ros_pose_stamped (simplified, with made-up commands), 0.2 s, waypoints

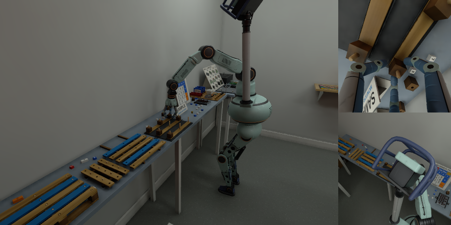R 435 413 838, 9 1 -100, 100 0 9, 43, tips 0 -27 145, 28 15 146, -26 14 146. Base. Camera -328 1642 1433, 49 -79 -37, -85 -53 -2
pose: {position: {x: 0.4348, y: 0.4128, z: 0.8377}, orientation: {x: 0.706, y: 0.707, z: 0.033, w: 0.027}}
gripper: {position: 0.0429}
thumb: {thumb_x: 0.0000, thumb_y: -0.0270, thumb_z: 0.1450}
index: {index_x: 0.0281, index_y: 0.0151, index_z: 0.1459}
middle: {middle_x: -0.0261, middle_y: 0.0138, middle_z: 0.1458}
base: {forward: 0.0000, left: 0.0000, turn_left: 0.000}

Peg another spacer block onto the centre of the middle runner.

pose: {position: {x: 0.4348, y: 0.4129, z: 0.8378}, orientation: {x: 0.706, y: 0.707, z: 0.033, w: 0.027}}
gripper: {position: 0.0454}
thumb: {thumb_x: 0.0000, thumb_y: -0.0306, thumb_z: 0.1466}
index: {index_x: 0.0269, index_y: 0.0156, index_z: 0.1470}
middle: {middle_x: -0.0265, middle_y: 0.0152, middle_z: 0.1469}
